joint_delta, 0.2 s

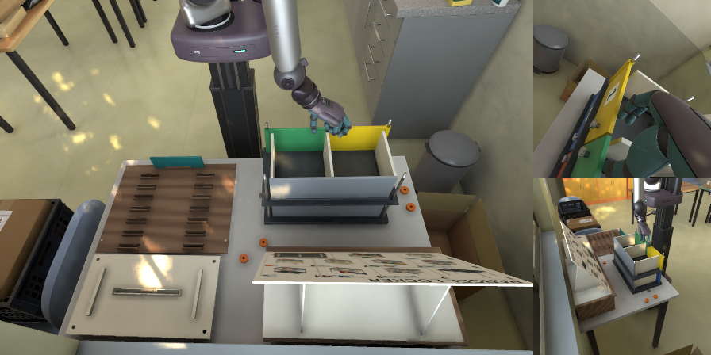R joints -40 53 5 122 -42 -31 1, 273 336 232, 0 0 -100, 9 100 0, 60, tips 15 9 125, 24 84 125, 6 84 125, -10 41 66, -21 39 60. Torso joints 925. Base. Camera 921 216 917, -57 -7 -82, -3 100 -6

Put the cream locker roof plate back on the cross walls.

R510487507501486512511501t500500500i500500500m500499500r500500500l501500499 B500500500
